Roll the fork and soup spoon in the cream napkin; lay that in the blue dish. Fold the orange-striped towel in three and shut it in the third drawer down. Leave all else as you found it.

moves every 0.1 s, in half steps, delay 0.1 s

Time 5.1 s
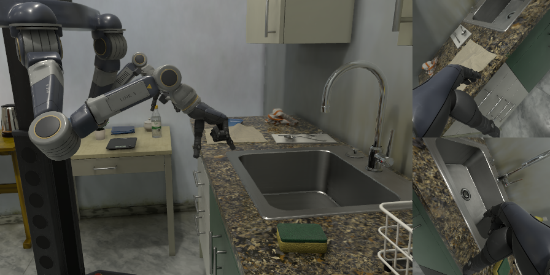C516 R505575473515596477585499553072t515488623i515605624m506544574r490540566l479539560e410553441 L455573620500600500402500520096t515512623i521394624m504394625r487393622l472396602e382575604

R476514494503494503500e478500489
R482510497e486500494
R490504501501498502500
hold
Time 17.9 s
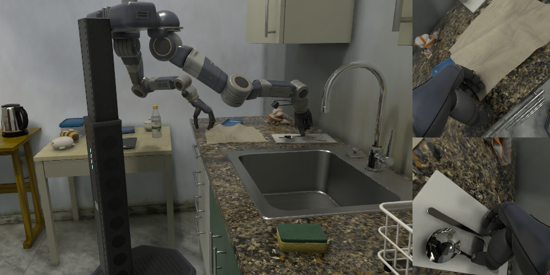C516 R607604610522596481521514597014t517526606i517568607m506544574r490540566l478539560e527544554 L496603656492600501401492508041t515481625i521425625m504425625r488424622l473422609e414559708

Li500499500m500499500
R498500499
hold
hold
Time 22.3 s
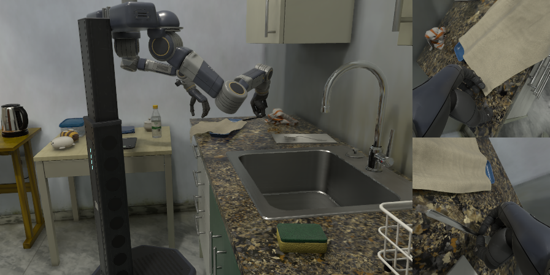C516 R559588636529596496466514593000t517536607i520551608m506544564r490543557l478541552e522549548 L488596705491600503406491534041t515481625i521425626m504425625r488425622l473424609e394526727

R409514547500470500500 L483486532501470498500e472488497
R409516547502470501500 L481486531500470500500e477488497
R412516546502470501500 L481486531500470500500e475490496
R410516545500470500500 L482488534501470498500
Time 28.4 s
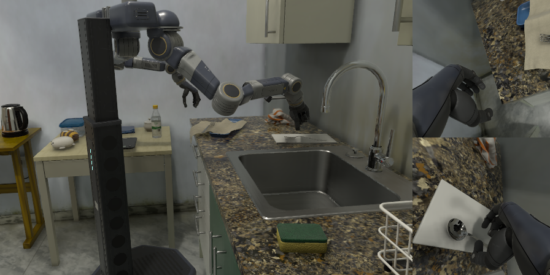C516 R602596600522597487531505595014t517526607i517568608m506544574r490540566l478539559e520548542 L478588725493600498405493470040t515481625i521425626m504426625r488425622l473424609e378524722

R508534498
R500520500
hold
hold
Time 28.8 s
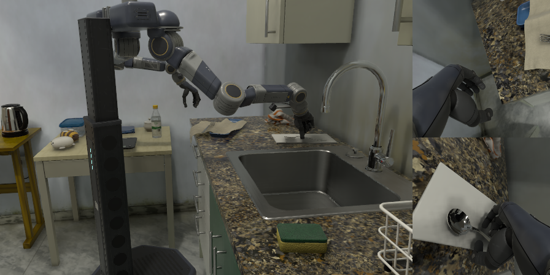C516 R605603600523597487531505595014t517526607i517568608m506544574r490540566l478539559e520549544 L478588725493600498405493470040t515481625i521425626m504426625r488425622l473424609e378524722

hold
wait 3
R496496500
hold
hold
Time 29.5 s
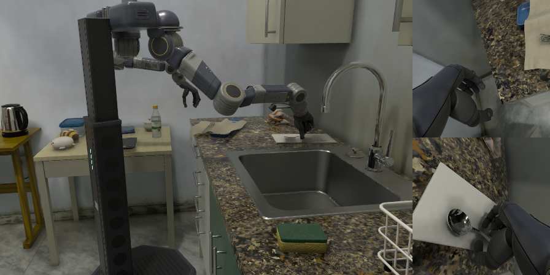C516 R604602600523596487531505595014t517526607i517568608m506544574r490540566l478539559e520549544 L478588725493600498405493470040t515481625i521425626m504426625r488425622l473424609e378524722

R498500499
hold
R498498504
R500496509
R500496509t500505500i500495500
hold
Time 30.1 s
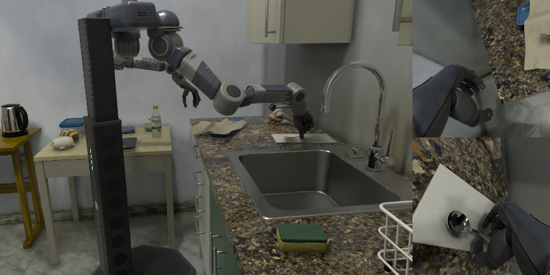C516 R605602602523596487531505595014t517526607i517568608m506544574r490540566l478539559e520549545 L478588725493600498405493470040t515481625i521425626m504426625r488425622l473424609e378524722

Ri500495500
R498498499i501495500
Rt500501500i501495500
Rt500502500i501495500
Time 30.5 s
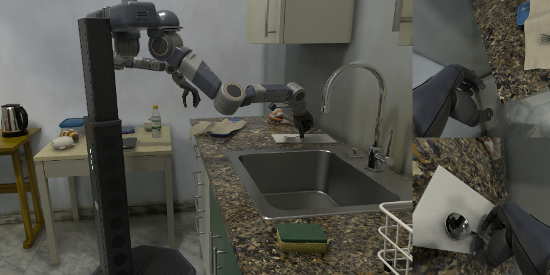C516 R605602602523596487531505595006t517531607i518561608m507544574r490540566l478539559e520549545 L478588725493600498405493470040t515481625i521425626m504426625r488425622l473424609e378524722

Rt500503500i500495500
Rt500504500i500495500
Ri500495500
Rt500503499i501496499
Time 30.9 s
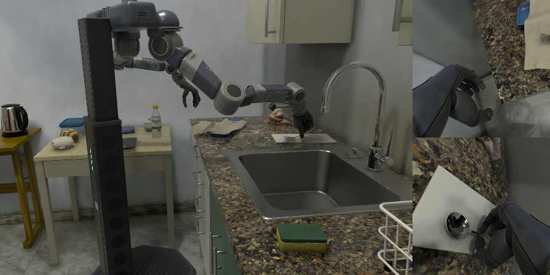C516 R605602602523596487531505595000t517535607i519555608m507544574r490540566l478539559e520549545 L478588725493600498405493470040t515481625i521425626m504426625r488425622l473424609e378524722

Rt500503499i500499499
Rt500500498i500498498
Rt501502498i501496497m500500497r500500497l501501498
hold
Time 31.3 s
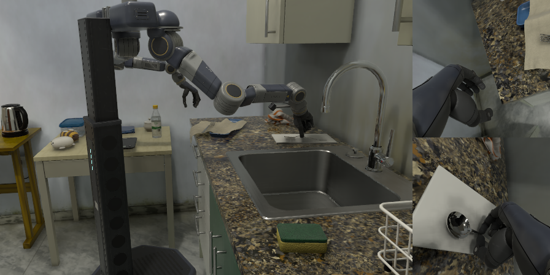C516 R605602602523596487531505595000t517536606i519553608m507544574r490540566l478539559e520549545 L478588725493600498405493470040t515481625i521425626m504426625r488425622l473424609e378524722

Ri501496499m500500497r500500497l501500497
Rt500503499m500500497r500500497l500500498
R498494499m500500497l500500498
R498484499t500504499i500496498m500500497r500500497l500501498
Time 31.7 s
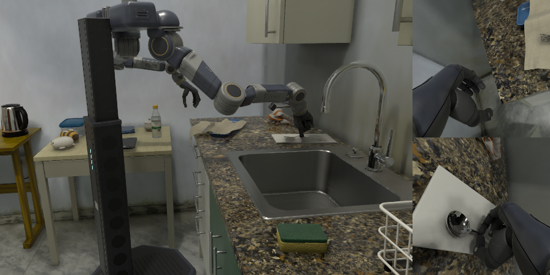C516 R605602602523596487531505595000t518536606i520552608m507544569r490540562l479539556e521549545 L478588725493600498405493470040t515481625i521425626m504426625r488425622l473424609e378524722

R498472499
R498462499m500500497r500501498l501501498
R498454499e510480490
R498452499
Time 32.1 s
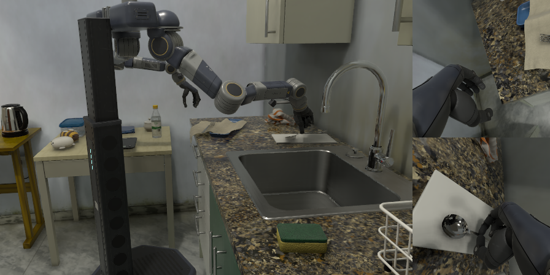C516 R605596602523596487531505595000t517537606i519551608m507544566r490541559l479541554e522547543 L478588725493600498405493470040t515481625i521425626m504426625r488425622l473424609e378524722

R498462499i501496498m500501499r500501498l500501499
hold
hold
hold
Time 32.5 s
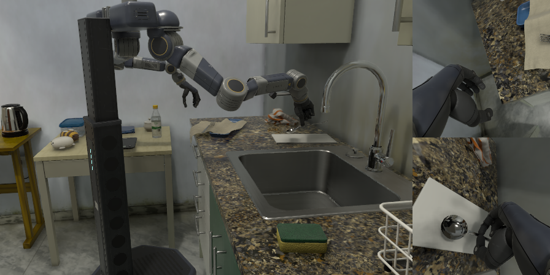C516 R605590602523596487531505595000t517537606i520551608m507545565r490542557l479542552e523545542 L478588725493600498405493470040t515481625i521425626m504426625r488425622l473424609e378524722

R498498499
R492498502499498502500
R462494521497486505500
R428492541496472507500
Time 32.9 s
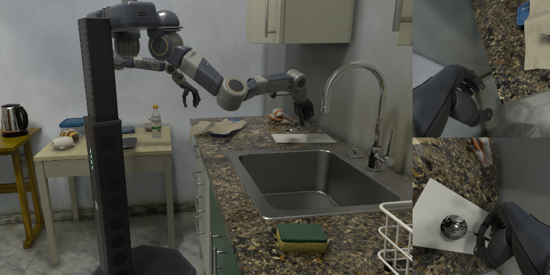C516 R602590604522597487527507596000t517537606i520551608m507545565r490542557l479542552e522545542 L478588725493600498405493470040t515481625i521425626m504426625r488425622l473424609e378524722

R415492550494466508500
R412492551493466510500e504498505
R411492552493466512500
R415492550493466512500
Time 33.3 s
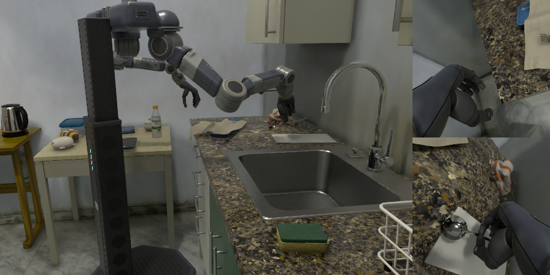C516 R583588615519597488501513599000t517537606i520551608m507545565r490542557l479542552e522546543 L478588725493600498405493470040t515481625i521425626m504426625r488425622l473424609e378524722

R414494552493464512500
R414494552494464511500
R414494552496466512500e513494527
R415494550493466512500e515490531
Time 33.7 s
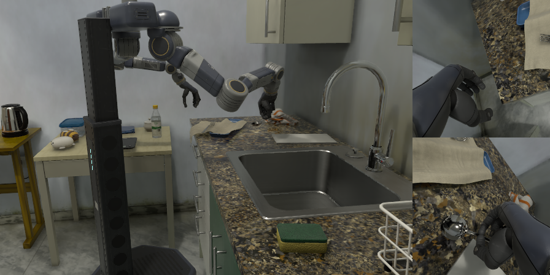C516 R564587627514598488473516595000t517537606i520551608m507545565r490542557l479542552e524546547 L478588726493600498405493470040t515481625i521425626m504426625r488425622l473424609e378524722

R415496550494466511500e516494538
R414502552494466511500e513498543
R416508553494466511500e512498550
R414512552494466511500
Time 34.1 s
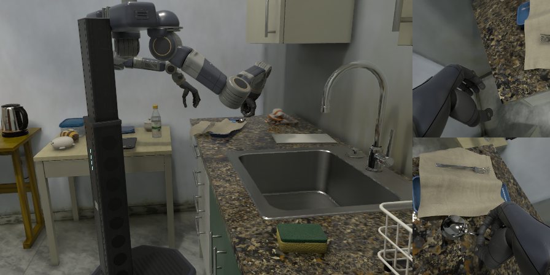C516 R545588638510598486448517584000t517537606i520551608m507545565r490542557l479542552e527545556 L478588726493600498405493470040t515481625i521425626m504426625r488425622l473424609e378524722

R415516550494466511500
R415518550493466512500
R415520550493466512500
R415520550494466511500e498496572
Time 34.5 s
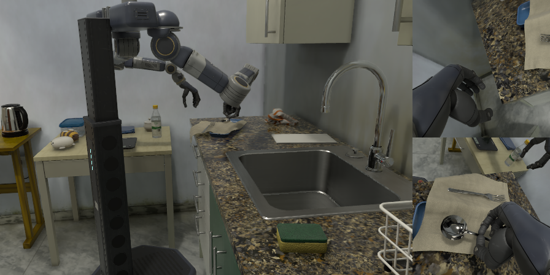C516 R526592650505598482427516566000t517537606i520551608m507545565r490542557l479542552e527546570 L478588726493600498405493470040t515481625i521425626m504426625r488425622l473424609e378524722

R415520550494466511500e495494574
R417520549495466509500e488494578
R432524539498472508500e485498567
R452528527499480506500
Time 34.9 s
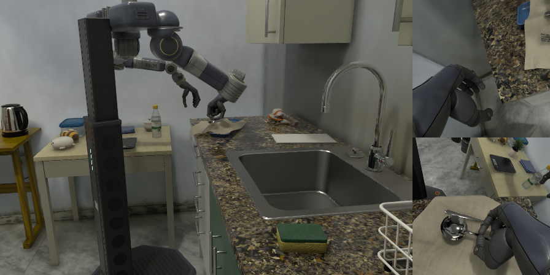C516 R509597661503598480412512546000t517537606i520551608m507545565r490542557l479542552e525545586 L478588726493600498405493470040t515481625i521425626m504426625r488425622l473424609e378524722

R476532512498490504500
R492530502t501503499i500497498
R499520497t500501499i500499499
Rt500499500i500501500
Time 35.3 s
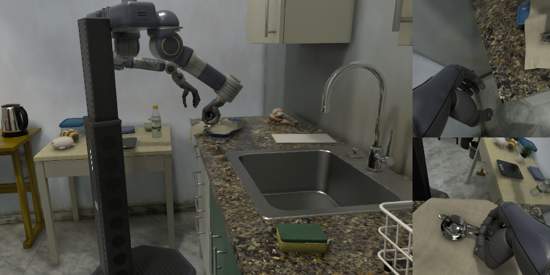C516 R506603663502598479410511541000t517536606i519551608m507545565r490542557l479542552e522546590 L478588726493600498405493470040t515481625i521425626m504426625r488425622l473424609e378524722

Rt500498500i500502500
Rt500496500i500504501
Rt500495500i500505501
Rt500491500i499512500m500499504r500500503l500499502
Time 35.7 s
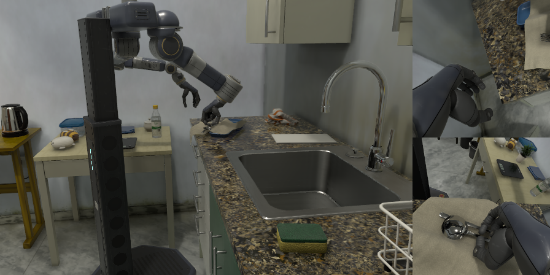C516 R506603663503598479410511542002t517533606i519555609m507545565r490542557l479542552e522546590 L478588726493600498405493470040t515481625i521425626m504426625r488425622l473424609e378524722

Rt500495501m500499507r500499504l501497503
Rt500499500m500499507r500499503l501498504
Ri499502499m499500505r500498504l500499502
R499494497l500500502
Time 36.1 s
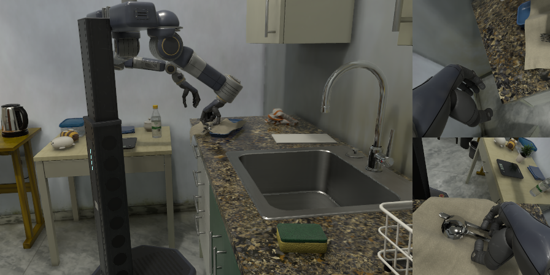C516 R506603662503598479410511542010t517529606i518565608m506543572r490540562l479539556e522546590 L478588726493600498405493470040t515481625i521425626m504426625r488425622l473424609e378524722

R496472498r500500502l500500502
R496452500502502501500m500500501r500500502
R492450502504510500500l500500502
R486458504510520498500r500500502 L499498497
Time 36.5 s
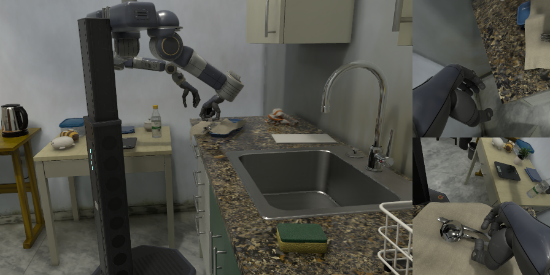C516 R505595663502598480411511545010t517529606i518565608m506543574r490539565l479539558e524545588 L478588726493600498405493470040t515481625i521425626m504426625r488425622l473424609e378524722

R480468508513528498500r500501501
R476474510514532499500e500514466
R476474512514534499500
R476474512514534499500
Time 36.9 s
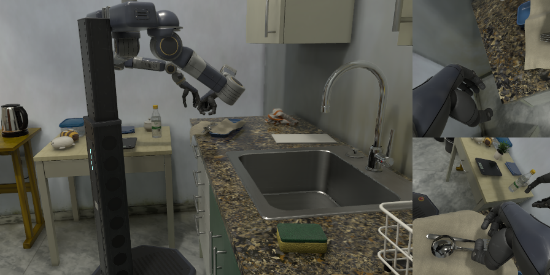C516 R501589666500600490424507565010t517529606i518565608m506543574r490540566l478539559e524548581 L478588726493600498405493470040t515481625i521425626m504426625r488425622l473424609e378524722

R476476512514534499500
R476478510514530499500
R484486505510518498500
R494494499504506500500
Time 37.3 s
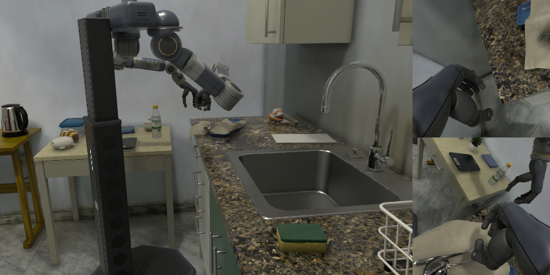C516 R496585669500600499439501579010t517529606i518565608m506543574r490540566l478539559e522552576 L478588726493600498405493470040t515481625i521425626m504426625r488425622l473424609e378524722

hold
hold
hold
hold
hold
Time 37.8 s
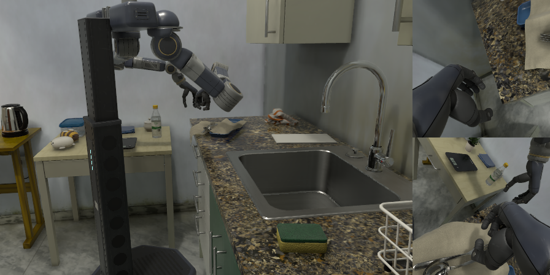C516 R496585669500600500439500580010t517529606i518565608m506543574r490540566l478539559e521553576 L478588726493600498405493470040t515481625i521425626m504426625r488425622l473424609e378524722

R500500496
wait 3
Rt500499501i500501502m500500501
Rt501493509i499509511m500501511r499500503l501500501
Rt501481517i500524518m499510532r499501525l501498515
Rt501468515i501532513m498538546r497527551l499509538
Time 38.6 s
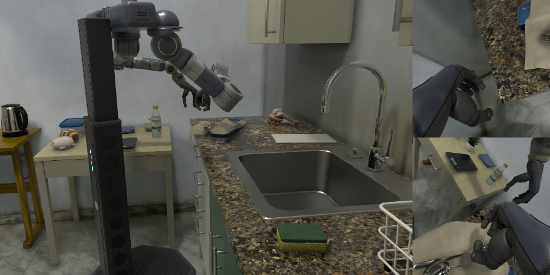C516 R496585669500600500439500580025t518521617i516577621m506544589r490539574l479538564e521553576 L478588726493600498405493470040t515481625i521425626m504426625r488425622l473424609e378524722

Rt500470507i504525504m498559536r497556549l494540546
Rt498479500i502512499m499550516r499557527l490562527
Rt497490499i503507499m500526502r500539504l492552504
Rm500509499r500517498l499527493
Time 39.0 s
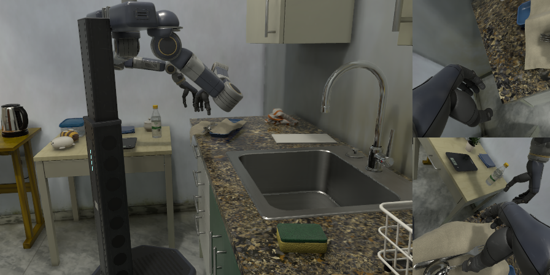C516 R496585669500600500439500580096t517489623i520603625m504603625r488599623l470595607e521553576 L478588726493600498405493470040t515481625i521425626m504426625r488425622l473424609e378524722

Rm500503500r500508498l502510495
B499501498
B496505489
B492511477
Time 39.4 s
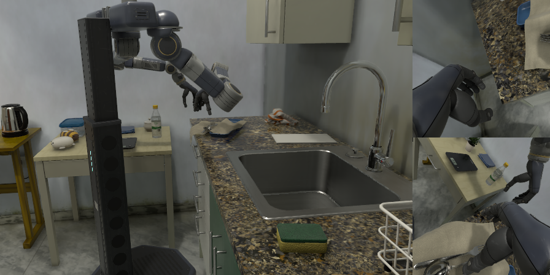C516 R496585668500600500440500580096t516488623i521606624m504607625r488606621l472605602e520553575 L479588725493600498405493471040t515481625i521425626m504426625r488425622l473424609e379524723

B487517464
B483522452
B480526442
B477530435
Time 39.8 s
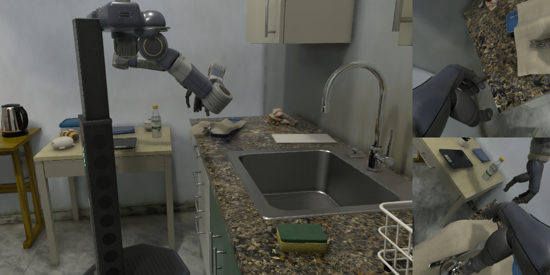C516 R494585661500600500452500588096t516488623i521606624m504607625r488607621l472605602e505553565 L485588720493600499401493485040t515481625i521425626m504426625r488425622l473424609e385524731

B476533430
B475534426
B475535425
B475534426
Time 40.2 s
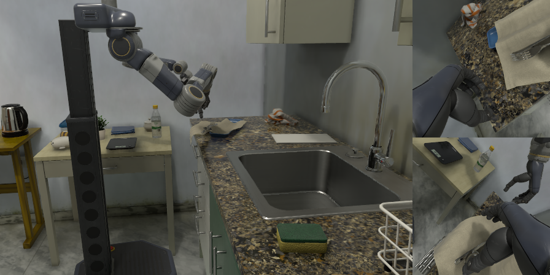C516 R489585651500600500473500596096t516488623i521606624m504606625r488607621l472605602e478553555 L492588710493600500400493507040t515481625i521425626m504426625r488425622l473424609e399524743

B476533430
B478529436
B481526444
B484521454
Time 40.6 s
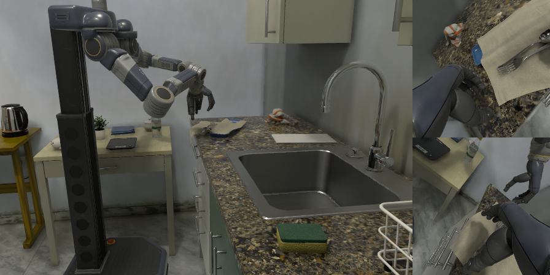C516 R482585644500600500492500600096t516488623i521606624m504606625r488607621l472605602e453553551 L497588701493600502404493526040t515481625i521425626m504426625r488425622l473424609e412524751

B488516465
B492510478
B497504490
hold
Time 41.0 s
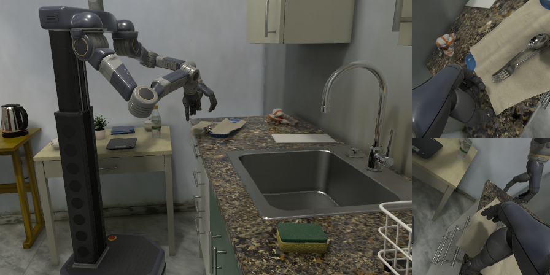C516 R479585641500600500500500600096t516488623i521606624m504606625r488607621l472605602e443553551 L499588697493600502406493534040t515481625i521425626m504426625r488425622l473424609e418524754

hold
hold
hold
hold
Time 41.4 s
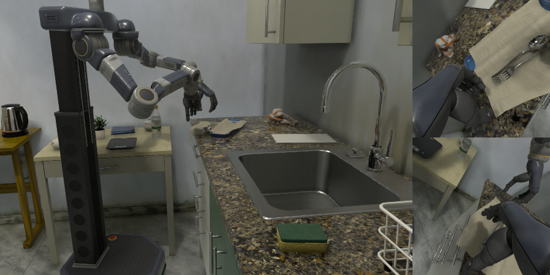C516 R480585640500600500500500600096t516488623i521606624m504606625r488607621l472605602e444553551 L499588696493600502406493533040t515481625i521425626m504426625r488425622l473424609e418524754

hold
hold
hold
hold
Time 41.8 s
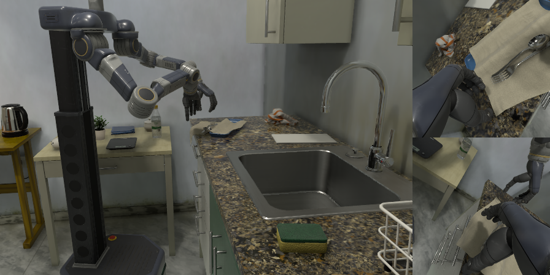C516 R480585641500600500500500600096t516488623i521606624m504606625r488607621l472605602e443553551 L499588697493600502406493534040t515481625i521425626m504426625r488425622l473424609e418524754

hold
hold
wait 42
R492502501507514495500t499506501i500495501m500497500r500497500l500498501 L498500498i500501500r500501500
R486506504515528492500t499515501i500485501m500489500r500488500l500492504 L498504498500500498500
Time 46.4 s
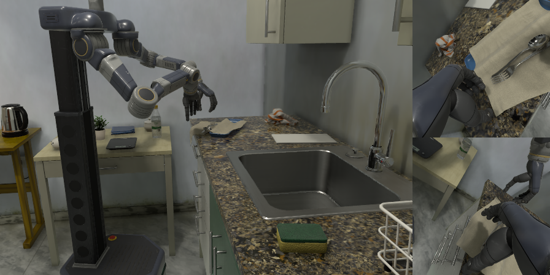C516 R479585641501600502504498600096t515490624i521604625m504606625r488606621l472604602e441554550 L499588697493600502406493534040t515481625i521426626m504426625r488425622l473424609e418524754

R483506507519532491500t500515501i500485501m500488500r500487500l500492504 L496504499
R483506507518532489500t500512500i500489500m500488500r500487500 L496504499499502496500
R483506507518532489500t500511500i500489500m500488500r500487500l500494503 L498504498
R483508509518532489500t500511500i500489500m500488500r500487500l500487503 L498506500500500498500
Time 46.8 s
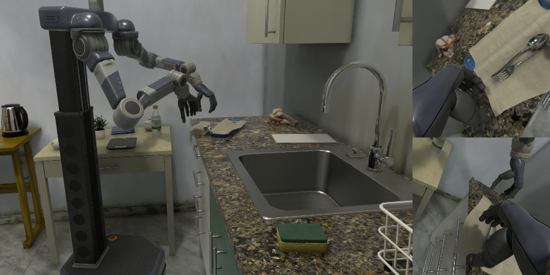C516 R476587643511598514527483595065t515507624i521586626m504590625r488588621l472595607e426565549 L499589697495600502406495534040t515481625i521426626m504426625r488426622l473424609e416526754

R483508509518530489500t500506500i500496500m500489500r500495500 L498506500500500498500
R485508508519530491500t500503500i500497500m500495500r500495500 L498504498
R485508507517530491500i500498500m500500499l500496500e398538545 L498502498500500498500
R487506506515530492500t500499500i500499500m500499500r500499500l500499500e412524534 L498502498497500496500
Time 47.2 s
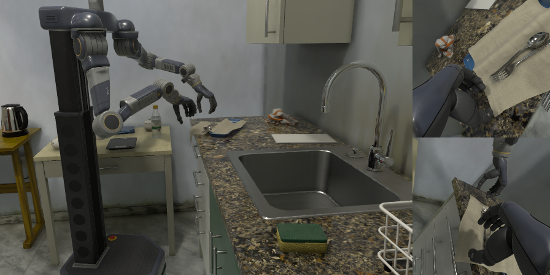C516 R474589646522594524546468583051t515514625i521579626m504581625r488579621l472583609e403576557 L499591697497600502406496535040t515481625i521426626m504426625r488426622l473424609e415527753

R489504508515530490500t500503500i500498500m500498500r500499500l500498500e444506503 L496504499
R489508508516530489500t500511499i500494499m500496500 L498504498500502498500
R489512506518530489500t500501500i500499500m500499500 L500504498
R487514508519532491500i500502500e477496483 L498504498500500498500
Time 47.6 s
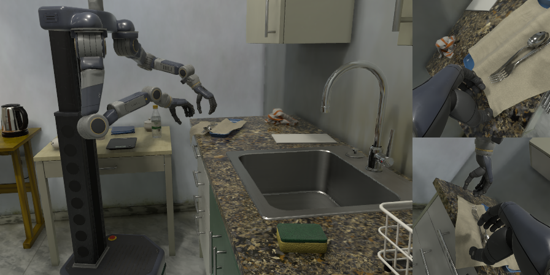C516 R473590648536589529561454565041t515520624i521575625m504578625r488579621l472581609e393576555 L499592697498600500406498535040t515481625i521426626m504426625r488426622l473424609e414528753

R485514510517532491500e485498492 L496504501499500496500
R487512510517530491500e490500500 L496504501
R490516514514530488500e503502506 L498506498
R493524519509530482500e519504515 L498508498
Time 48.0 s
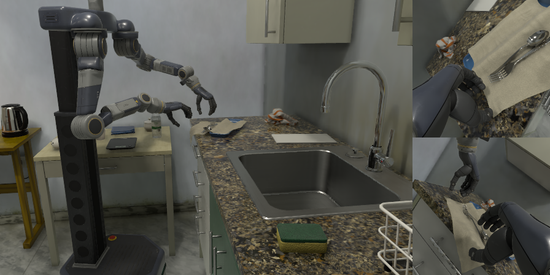C516 R471593651549582529570443543048t515515625i521579625m504578625r488579621l472581609e391576555 L499593697500600500406500535040t515481625i521426626m504426625r488426622l473424609e413529753

R496528523507530481500e519508531 L498510498
R502530524509530478500e512512549 L498512500
R506534523509532478500e500516565 L498512498
R508536523507532479500e486514579 L498510498
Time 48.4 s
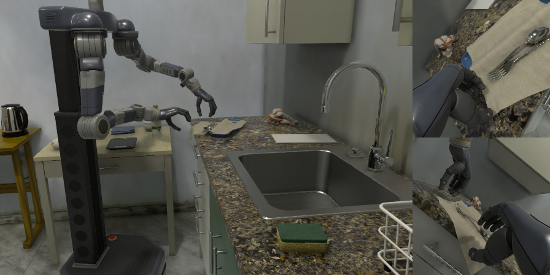C516 R473600656567571520567430523048t515515625i521579625m504579625r488579621l472581609e394578565 L499596697500600500406500535040t515481625i521426626m504426625r488426622l473424609e413530753

R510536523507532479500 L498508498
R512536522507532479500 L498508498
R517530519505524481500e451492611 L498512498
R527518516502514489500e466488589 L498518498
